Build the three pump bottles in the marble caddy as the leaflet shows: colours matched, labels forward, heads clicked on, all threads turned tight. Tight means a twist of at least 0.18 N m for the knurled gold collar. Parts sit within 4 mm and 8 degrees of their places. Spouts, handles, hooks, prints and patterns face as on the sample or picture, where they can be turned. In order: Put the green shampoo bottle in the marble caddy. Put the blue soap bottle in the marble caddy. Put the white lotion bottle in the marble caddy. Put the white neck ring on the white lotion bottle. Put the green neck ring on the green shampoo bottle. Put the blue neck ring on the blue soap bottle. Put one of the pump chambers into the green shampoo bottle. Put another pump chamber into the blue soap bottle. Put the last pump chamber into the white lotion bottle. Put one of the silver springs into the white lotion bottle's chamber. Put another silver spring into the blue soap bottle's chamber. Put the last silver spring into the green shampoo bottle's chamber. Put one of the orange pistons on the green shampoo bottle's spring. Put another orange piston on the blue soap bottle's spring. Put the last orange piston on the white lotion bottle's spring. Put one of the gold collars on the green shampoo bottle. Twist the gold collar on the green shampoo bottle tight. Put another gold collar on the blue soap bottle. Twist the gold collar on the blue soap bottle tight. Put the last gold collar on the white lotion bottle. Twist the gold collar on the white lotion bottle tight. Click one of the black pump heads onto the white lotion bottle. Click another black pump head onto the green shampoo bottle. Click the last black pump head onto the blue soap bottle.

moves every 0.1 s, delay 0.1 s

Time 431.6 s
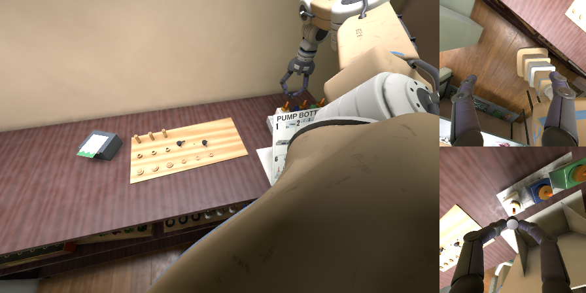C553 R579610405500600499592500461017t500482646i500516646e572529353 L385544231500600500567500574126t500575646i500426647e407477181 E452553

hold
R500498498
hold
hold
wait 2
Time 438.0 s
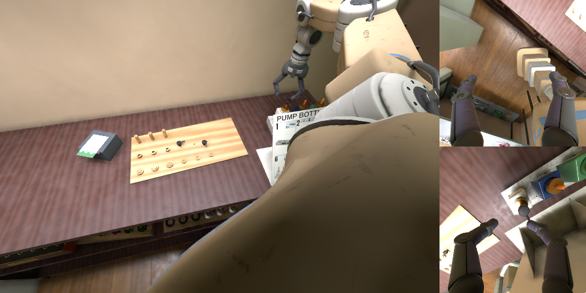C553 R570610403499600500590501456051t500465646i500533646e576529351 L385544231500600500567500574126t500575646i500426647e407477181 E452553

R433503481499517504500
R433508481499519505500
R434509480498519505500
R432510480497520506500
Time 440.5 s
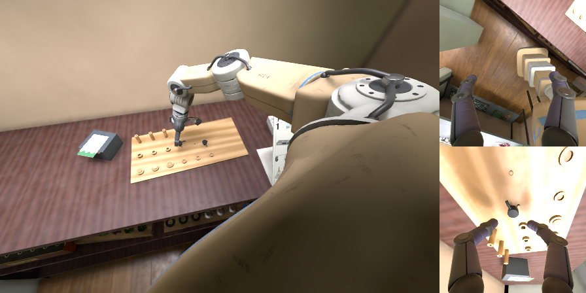C553 R454648375474597500500500400052t500465646i500534646e512554346 L386544231500600500567500574126t500575646i500426647e408477181 E452553

hold
R503498499500501500500
hold
hold
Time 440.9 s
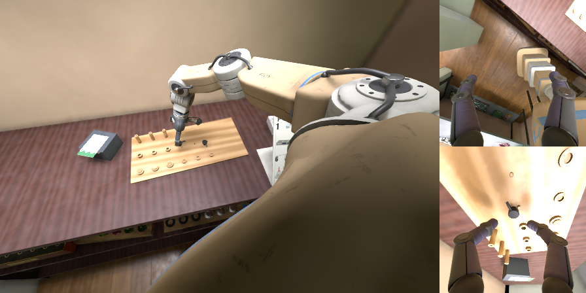C553 R454648375474597500499500400052t500465646i500534646e512554346 L386544231500600500567500574126t500575646i500426647e408477181 E452553

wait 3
R501503498t500506500i500495500
R501508498500499500500
R502512498t500506500
R501512498501499500500t500506500i500495500
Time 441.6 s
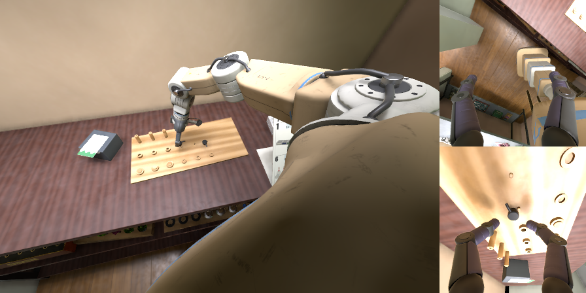C553 R454650375475597500499500400045t500469646i500531647e511556345 L386544231500600500567500574126t500575646i500426647e408477181 E452553

R502510498501499500500i500495500
R501506498t500502500i500498500
R502503498t500506498i500492498
Rt500500499i500498500
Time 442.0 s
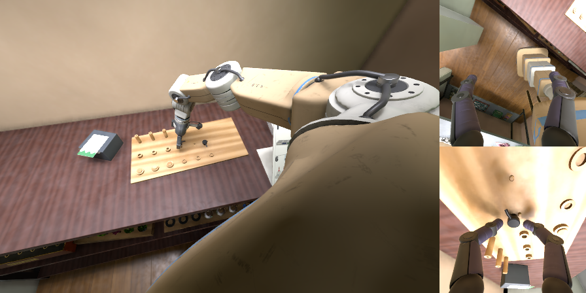C553 R454656375475597500501500400035t500475646i500526646e508560341 L386544231500600500567500574126t500575646i500426647e408477181 E452553

hold
Rt500498501i500502501
Rt500499501
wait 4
Rt500506500i500495500
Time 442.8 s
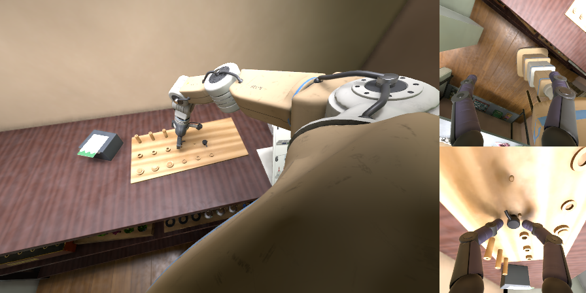C553 R454656375475597500501500400033t500475646i500524646e507560341 L386544231500600500567500574126t500575646i500426647e408477181 E452553

hold
Rt500506500i500495500
Rt500506500i500495500
Rt500506500i500495500
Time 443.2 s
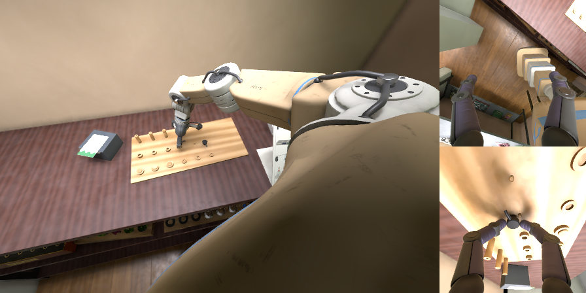C553 R454656375475597500501500400022t500481646i500520647e507560341 L386544231500600500567500574126t500575646i500426647e408477181 E452553

Rt500503499i500496499
Rt500507496i500488495
Rt500513494i500479491
Rt500515493i500477490
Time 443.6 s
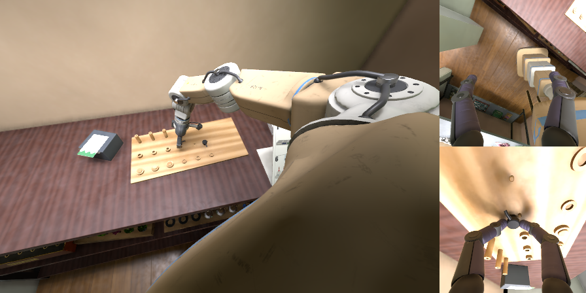C553 R454656375475597500501500400019t500483646i500518646e507560341 L386544231500600500567500574126t500575646i500426647e408477181 E452553

Rt500515494
hold
hold
R503488497
R502478497
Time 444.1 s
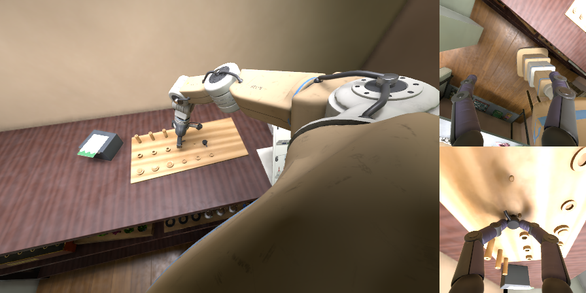C553 R454656375475597500501500400017t500483646i500518646e507560341 L386544231500600500567500574126t500575646i500426647e408477181 E452553

R502473498
R502475498
R503484498
R502493498
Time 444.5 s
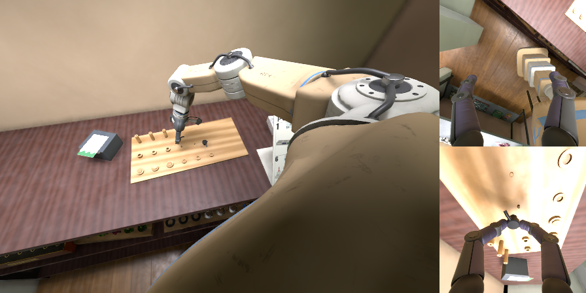C553 R454647375474597501500501400017t500483646i500518646e513553347 L386544231500600500567500574126t500575646i500426647e408477181 E452553

hold
hold
hold
hold
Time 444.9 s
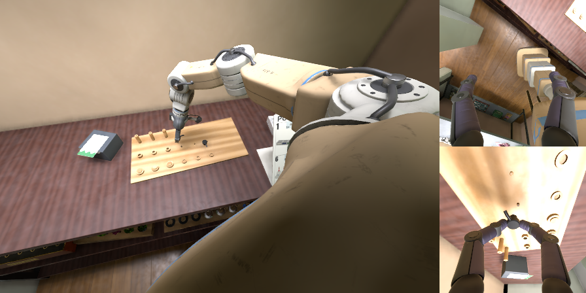C553 R454645375475597500501500400017t500483646i500518646e514552348 L386544231500600500567500574126t500575646i500426647e408477181 E452553

R501499499
hold
hold
hold
B499498495
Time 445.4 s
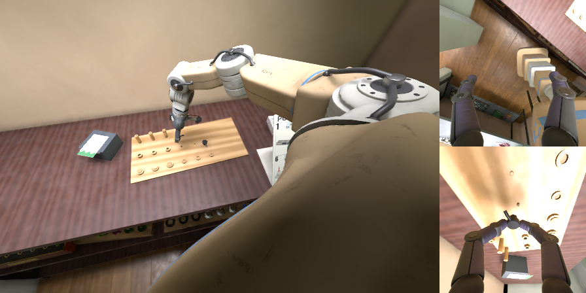C553 R454645375475597500501500400017t500483646i500518646e514553347 L386544231500600500567500574126t500575646i500426647e408477181 E452553

B496492481
B493486463
B491482452
B491481452
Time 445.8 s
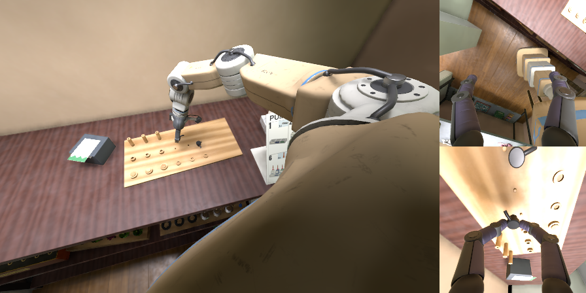C553 R455645375475597500501501400017t500483646i500518646e515553348 L386545232501600500567499574126t500575646i500426647e410477181 E452553

B492485461
B496492479
hold
hold
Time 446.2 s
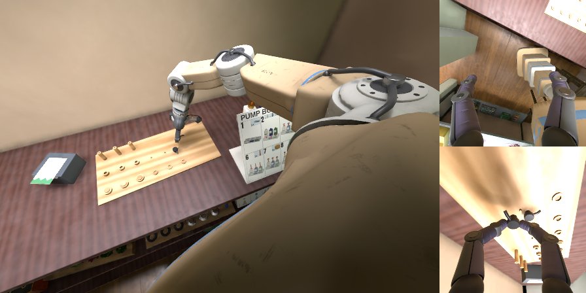C554 R454646374474597500501500400017t500483646i500518646e512553346 L385544231500600499567501574126t500575646i500426647e407477180 E452553

hold
hold
hold
hold
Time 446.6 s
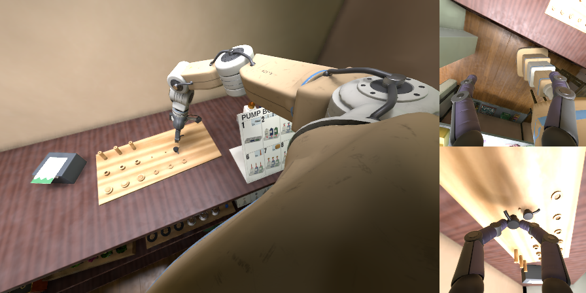C553 R454645375475597500501500400017t500483646i500518646e514553348 L386545231500600500567500574126t500575646i500426647e409477181 E452553

hold
hold
R502489499
R505479500
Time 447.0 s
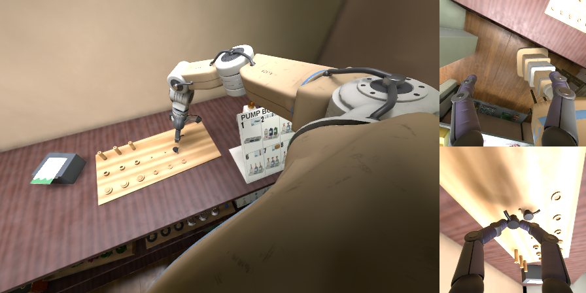C553 R454645375475597500501500400017t500483646i500518646e514553347 L386544231500600500567500574126t500575646i500426647e408477181 E452553

R512468502500503500500
R522461506499506499500
R536458512498513498500
R547460516498519497500
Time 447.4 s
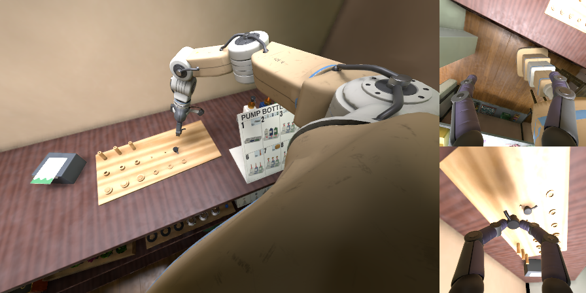C553 R459633376475597501496500400017t500483646i500518646e522545353 L386544231500600500567500574126t500575646i500426647e408477181 E452553

R554466519497524496500
R557473520497526496500
R558478521498527496500e536483503
R560482521499527496500e535481501
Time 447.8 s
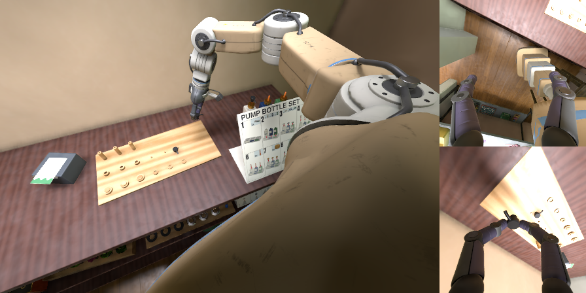C553 R481619385480598506463498407017t500483646i500518646e541538358 L386544231500600500567500574126t500575646i500426647e408477181 E452553

R561485521499527497500e535486499
R561487522500527498500e533489496
R561488522501527498500e531492495
R560489522501527498500e527494494
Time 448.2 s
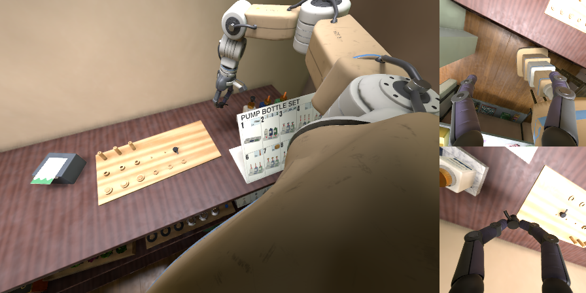C553 R507613395488599511429499430017t500483646i500518646e558532357 L386545231500600500567500574126t500575646i500426647e408477181 E452553

R560490521501527498500e525495493
R560489521502527499500e522496493
R560488522503527499500
R560488522504527499500
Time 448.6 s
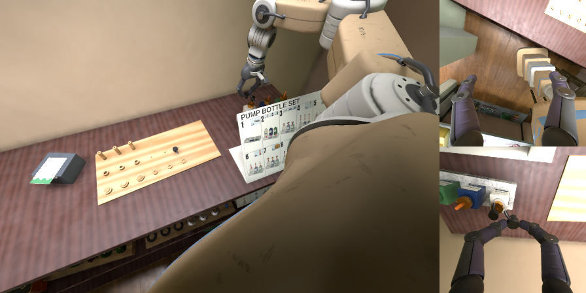C553 R534608405495598517407501464017t500483646i500518646e571529353 L385544231500600500567500574126t500575646i500426647e408477181 E452553

R560489522504526500500
R560490522504526500500
R559493522504523500500
R553498520504518500500
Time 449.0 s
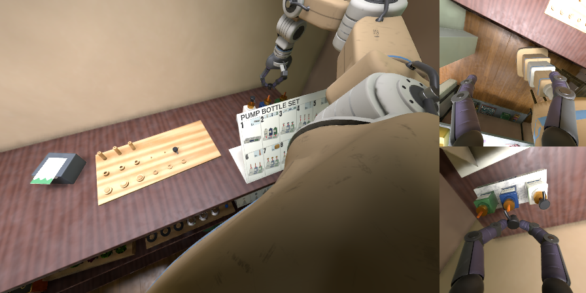C553 R561605415502598522400501504017t500483646i500518646e577530351 L385544231500600500567500574126t500575646i500426647e407477181 E452553

R544506516503511500500
R530511511502505499500
R516512506
R506510502502500499500
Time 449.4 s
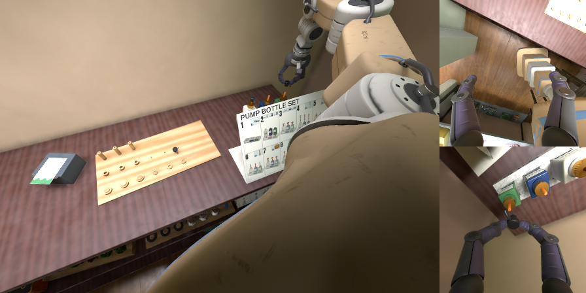C553 R580607423505597524403500523017t500483646i500518646e572532353 L385544231500600500567500574126t500575646i500426647e407477181 E452553

R501505499
hold
hold
hold
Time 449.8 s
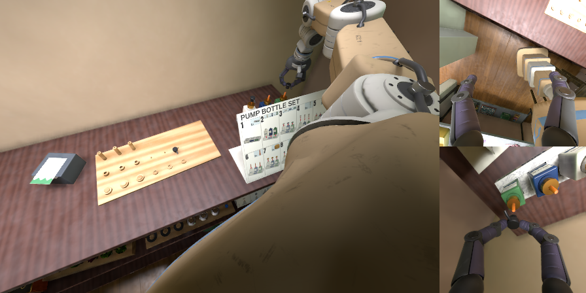C553 R582611424506597525403500523017t500483646i500518646e572533353 L385544231500600500567500574126t500575646i500426647e407477181 E452553

hold
hold
R499498497
hold
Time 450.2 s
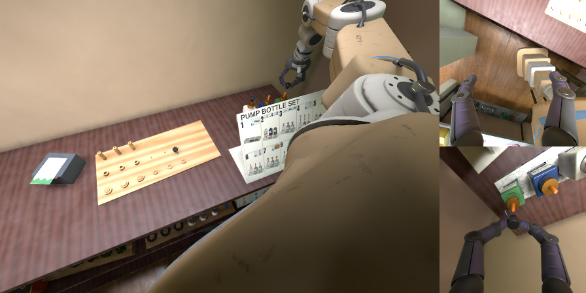C553 R581611424506597525403500523017t500483646i500518646e572533353 L385544231500600500567500574126t500575646i500426647e407477181 E452553

R499497497
hold
hold
hold
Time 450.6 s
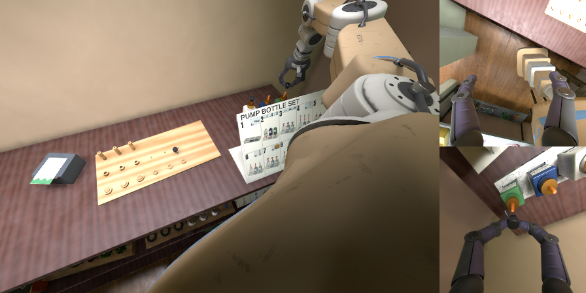C553 R581610424506597525403500523017t500483646i500518646e572533353 L385544231500600500567500574126t500575646i500426647e407477181 E452553

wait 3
R500502497500503500500
R500507496500505500500
R500509496500504500500
R501510497
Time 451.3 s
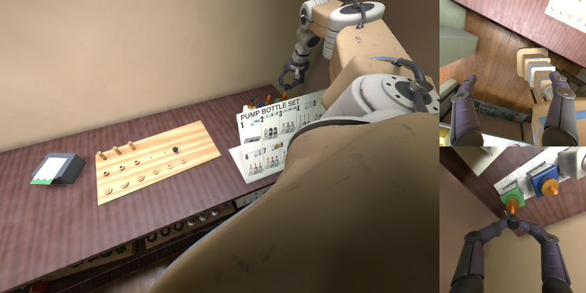C553 R581613423507597525404500527017t500483646i500518646e572534353 L385544231500600500567500574126t500575646i500426647e407477181 E452553

R500510498
R500508497
hold
R500499497
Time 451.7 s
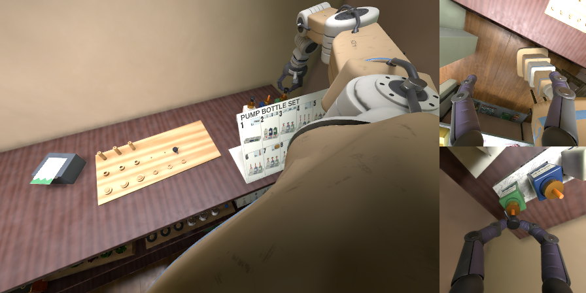C553 R581617423508597525404500528017t500483646i500518646e572536353 L385544231500600500567500574126t500575646i500426647e407477181 E452553

hold
hold
hold
hold
R501502498t500524488i500466481
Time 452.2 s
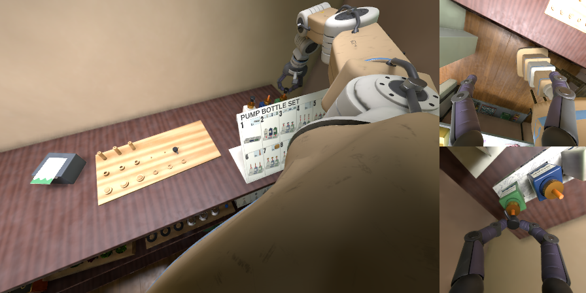C553 R581617423507597525404500528017t500483646i500518646e572536353 L385544232500600500567500574126t500575646i500426647e407477181 E452553

R502505498t500535479i500452466
R502507498t500536477i500451463
R501508499i500451464
R501510499t500535478
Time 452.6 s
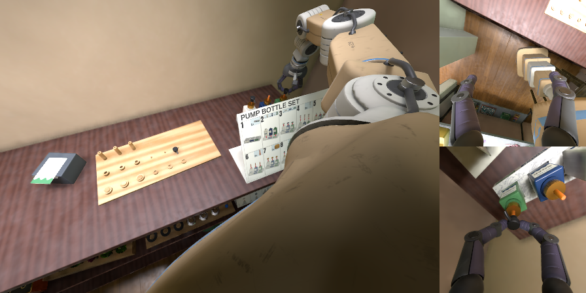C553 R582618424507597525404500528016t500485645i500517645e571537354 L385544232500600500567500574126t500575646i500426647e408477182 E452553

R501511499
hold
hold
hold
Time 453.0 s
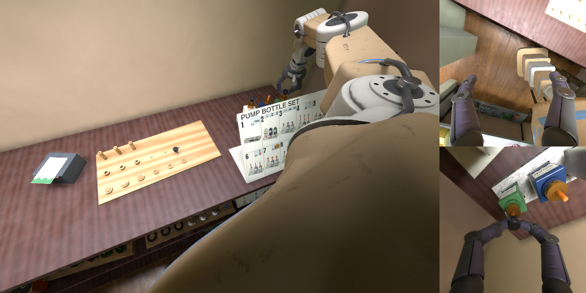C553 R582620424507596525404500528015t500485644i500518645e570539355 L385545232500600500567500574126t500575646i500426647e408477182 E452553

R501504498t500532481i500453468
R501500497t500528485i500459475
R501498498t500522489i500466482
R501497498t500519492i500470486
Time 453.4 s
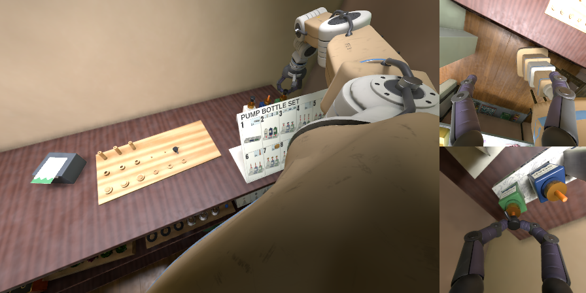C553 R582619424507597525404500528016t500485644i500518645e571538354 L385545232500600500567500574126t500575646i500426647e408477182 E452553

R500497497t500517493i500473488
R500497497t500516494i500475490
Rt500516494i500477491
Rt500515494i500479491
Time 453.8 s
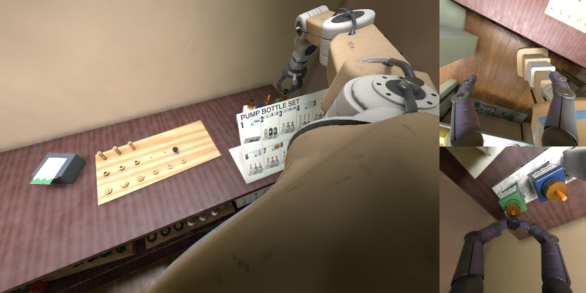C553 R581619423507597525404500528017t500484645i500518646e571537354 L385544232500600500567500574126t500575646i500426647e407477181 E452553

Rt500514494i500479492
Ri500480492
Rt500507498i500489497
Rt500501500i500499500
Rt500498500i500502500
Rt500496500i500504500
Rt500493500i500506500
Rt500493500i500506500
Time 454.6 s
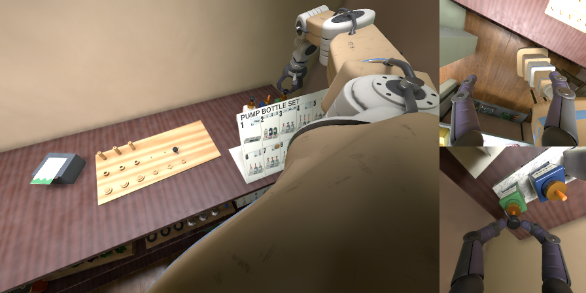C553 R581619423507597525404500528024t500480646i500521646e571537354 L385544231500600500567500574126t500575646i500426647e407477181 E452553

Ri500503500
hold
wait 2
R500490497t500491500i500509500
R498480497
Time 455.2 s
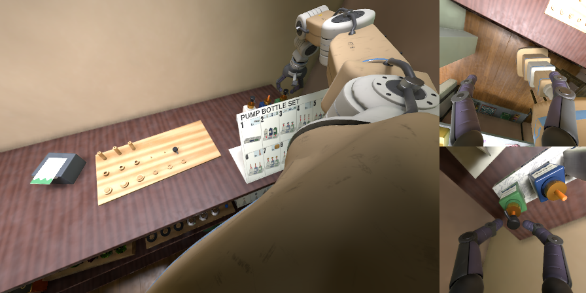C553 R581619423507597525404500528034t500474646i500525646e571537353 L385544231500600500567500574126t500575646i500426647e407477181 E452553

R491469493
R480462488500499500500i500503500
R465468481500498500500
R450478475500497500500
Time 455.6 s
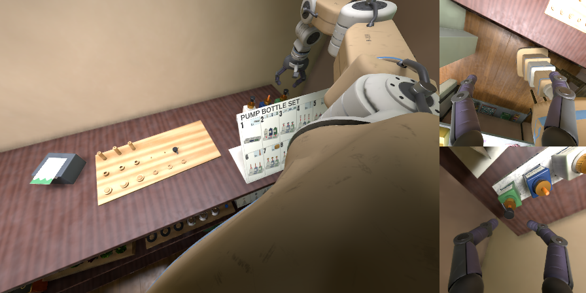C553 R577607421507597525404500527051t500466646i500534647e576532351 L385544231500600500567500574126t500575646i500426647e407477181 E452553

R441489473500497500500e499494499
R440500474499496500500
R438507475499496500500
R438512476499496501500
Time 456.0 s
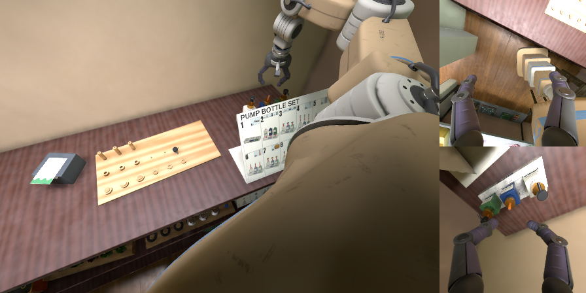C553 R554602412507596526403501522051t500465646i500534647e578530351 L385544232500600500567500574126t500575646i500426647e407477181 E452553

R438515477499495501500e468496511
R439517477499495501500e463495511
R440517477499496501500
R442518477499496501500
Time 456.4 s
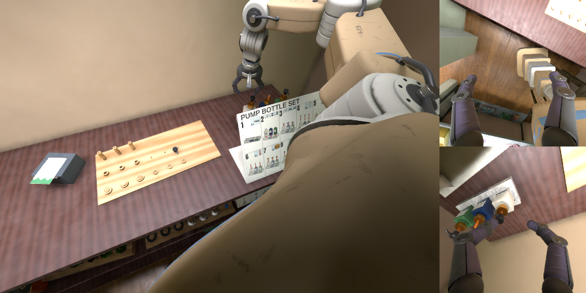C553 R527609403505596526401501516051t500465646i500534647e565528355 L385544231500600500567500574126t500575646i500426647e408477181 E452553

R441519476500495501500
R442519474500495501500
R443518472500495501500
R445518470500496500500
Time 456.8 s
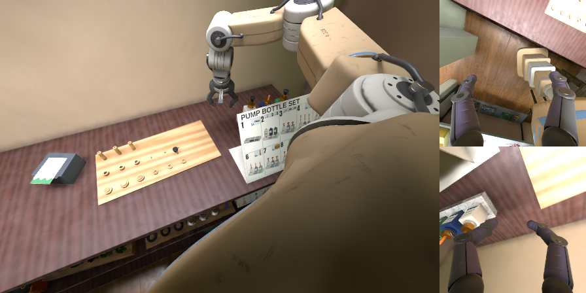C553 R501617393503596526400500509051t500465646i500534647e546531358 L386544231500600500567500574126t500575646i500426647e408477181 E452553

R445518468500496500500
R445518467500495501500e448510486
R447520467500495501500
R448521468500496501500
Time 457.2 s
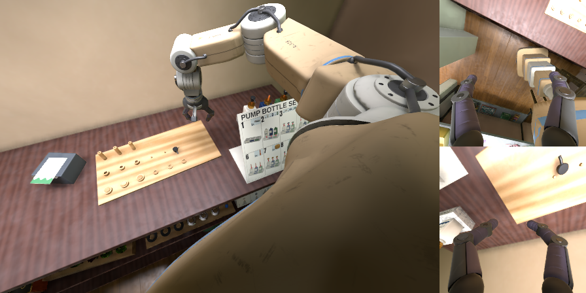C553 R477626380501597526400501503051t500465646i500534647e524536354 L386544231500600500567500574126t500575646i500426647e408477181 E452553

R453525470500496500500
R456529473
R468529480500498501500
R481527488
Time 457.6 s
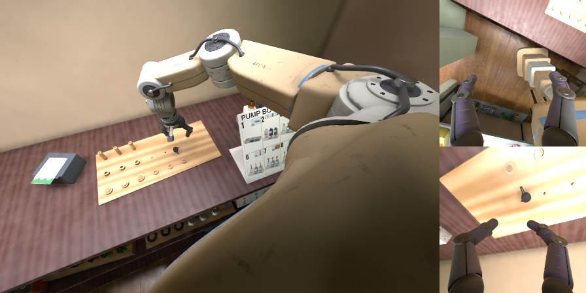C553 R456638368501597525400501498051t500465646i500534647e502545342 L386545231500600500567500574126t500575646i500426647e408477181 E452553

R492520495
R499513498
R502505499
R502501500
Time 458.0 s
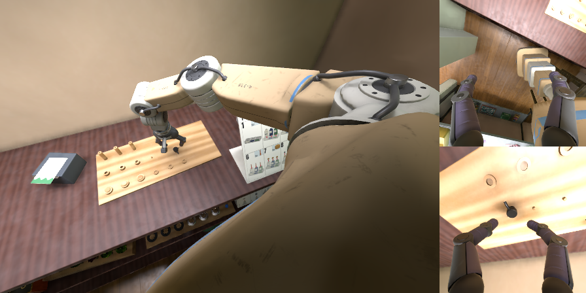C553 R450648365500597525400500497051t500465646i500534647e496553333 L386545231500600500567500574126t500575646i500426647e408477181 E452553

R502499500
hold
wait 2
R503498500
R505499500
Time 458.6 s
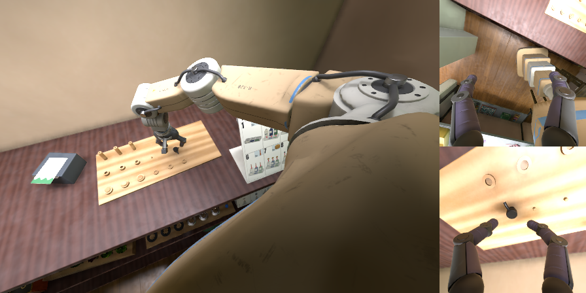C553 R450649365499597526400500497051t500465646i500534647e496554333 L386545231500600500567500574126t500575646i500426647e408477181 E452553

hold
hold
hold
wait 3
R503503499500499500500t500505500i500495500
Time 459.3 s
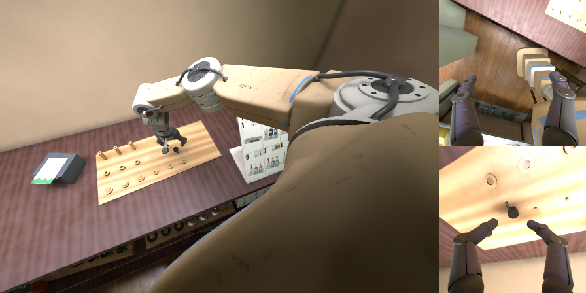C553 R451649365499597526400500497051t500465646i500534647e496554334 L386545231500600500567500574126t500575646i500426647e408477181 E452553

R503508499
R503511499500498500500t500505500i500495500
R502512499500497500500t500505500i500495500
R502511499t500505500i500495500
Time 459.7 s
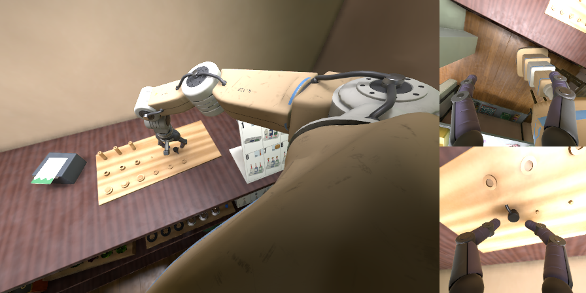C553 R451652365499597525400500495043t500470646i500530647e496556332 L386545231500600500567500574126t500575646i500426647e408477181 E452553

R502506499501499501500t500504499i500494499
R502502499t500502500i500498500
R502499499500499500500t500505499i500493498
Rt500500501i500499500
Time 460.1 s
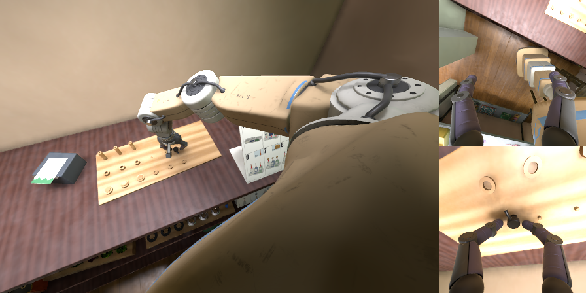C553 R451656365498597526400500493032t500475646i500524646e495559330 L386545231500600500567500574126t500575646i500426647e408477181 E452553

Ri500501501
Rt500504500i500498501
Rt500505500
Rt500505500i500495500
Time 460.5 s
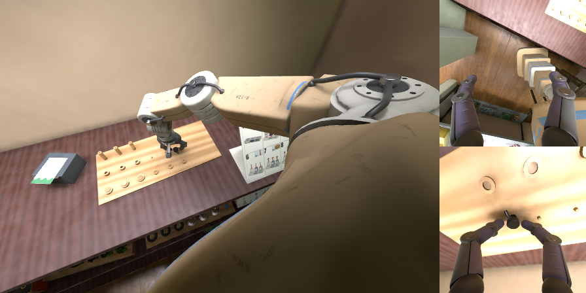C553 R451656365498597526400500492027t500478646i500522647e495559330 L386545231500600500567500574126t500575646i500426647e408477181 E452553

Rt500505500i500495500
Rt500505500i500495500
Rt500503499i500496499
Rt500508497i500487495
Rt500513494i500479491
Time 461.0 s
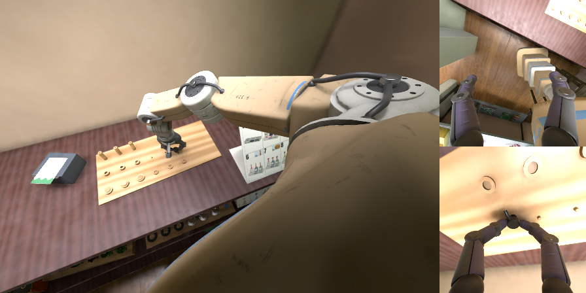C553 R451656365498597526400500492020t500482647i500519647e495559330 L386545231500600500567500574126t500575646i500426647e408477181 E452553

Rt500515494i500478490
Rt500515493i500477490
Rt500515494
hold
